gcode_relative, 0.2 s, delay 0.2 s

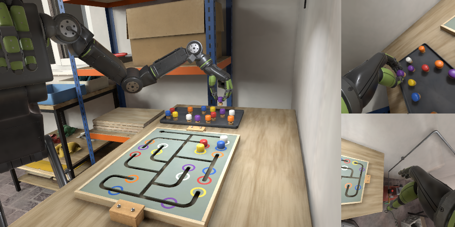R 511 11 312, 0 0 -100, 100 0 0, 96, tips 15 -12 123, 21 106 124, 4 106 125, -13 107 122, -28 104 102. L 330 695 79, 0 1 -100, -89 -45 0, 14, tips 15 -33 124, 24 -63 125, 6 -61 125, -10 -40 59, -21 -40 54. Base. Camera 945 -40 329, -75 58 -31, 63 77 -8

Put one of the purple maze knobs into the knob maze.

T2 G91 G1 X-2.1 Y-46.8 Z-0.4 A0.0 B0.0 C0.0 S0.0
T2 M100 (ring) -1.0 -0.7 -0.3
